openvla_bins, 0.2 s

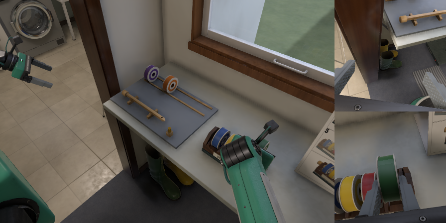R 278 121 716, 52 10 85, 72 48 -50, 28. L -479 -143 940, 71 28 65, 34 67 -66, 110. Camera 741, -3 -70 -71

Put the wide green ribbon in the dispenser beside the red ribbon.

128 128 128 128 128 128 36 128 128 128 128 128 128 255
